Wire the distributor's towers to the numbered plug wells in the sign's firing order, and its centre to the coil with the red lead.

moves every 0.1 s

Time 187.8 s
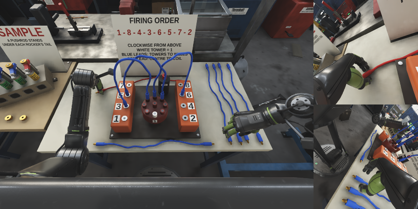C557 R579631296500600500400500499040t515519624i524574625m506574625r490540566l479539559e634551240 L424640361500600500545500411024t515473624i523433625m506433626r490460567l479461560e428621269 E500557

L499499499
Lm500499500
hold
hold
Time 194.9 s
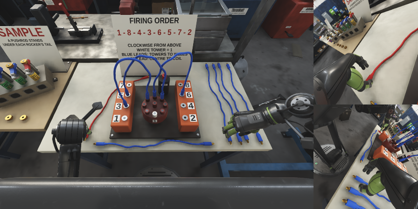C557 R579631296500600500400500499040t515519624i524574625m506574625r490540566l479539559e634551240 L421635304500600507581504442040t515481624i524426625m507425625r490459565l479461559e432627222 E500557

L497499505504518500500e475491483
L498499505504518500500e478490483
L498500505504518500500e478489484
L498500505504517500500e478488484
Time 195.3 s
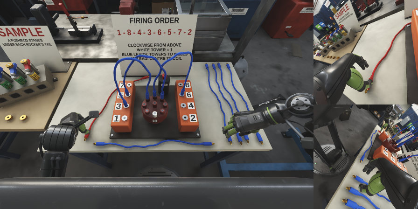C557 R579631296500600500400500499040t515519624i524574625m506574625r490540566l479539559e634551240 L421635307502599512563508422040t515481624i524426625m507425625r490459565l479461559e422623215 E500557

L498500504504517500500
L498499504504518500500
L498499504503518500500
L498499503503518500500
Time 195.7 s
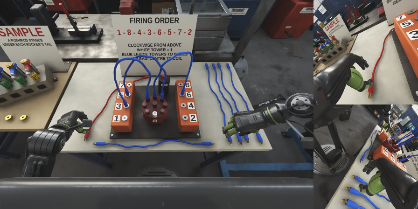C557 R579631296500600500400500499040t515519624i524574625m506574625r490540566l479539559e634551240 L421635309506599516539512409040t515481624i524426625m507425625r490459565l479461559e411616209 E500557

L498499503504518499500
L499499503504518499500
L499499502504517500500
L499499502504517501500
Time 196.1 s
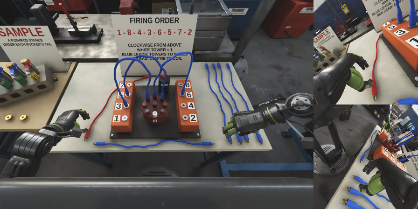C557 R579631296500600500400500499040t515519624i524574625m506574625r490540566l479539559e634551240 L421635310511598519514517402040t515481624i524426625m507425625r490459565l479461559e400607205 E500557

L500498502505518501500
L500498501504518501500
L500498500504518501500
L500498500504518501500
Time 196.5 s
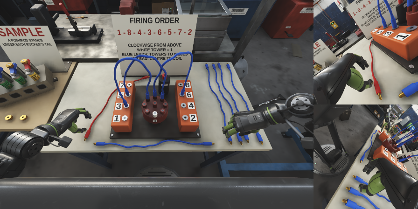C557 R579631296500600500400500499040t515519624i524574625m506574625r490540566l479539559e634551240 L421634310515597521486524404040t515481624i524426625m507425625r490459565l479461559e388595205 E500557

L500497500504517501500
L500497499504518501500
L501497499503518502500e473459516
L501497499503517502500e483472515
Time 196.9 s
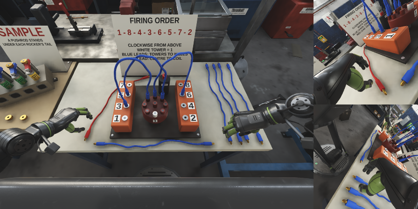C557 R579631296500600500400500499040t515519624i524574625m506574625r490540566l479539559e635551240 L422633310518596522460528412040t515481624i524426625m507425625r490459565l479461559e376578210 E500557

L500496499503517502500e493489508
L501496498503518503500e500504503
L502496497504518503500e505513501
L502496496503518503500e503511503
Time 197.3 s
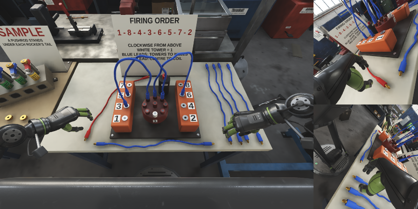C557 R579631296500600500400500499040t515519624i524574625m506574625r490540566l479539559e635551240 L422632309520596522438529427040t515481624i524426625m507425625r490459565l479461559e375578212 E500557

L501496496502518504500
L501496496502518504500
L501496496501518504500
L501496496501518505500
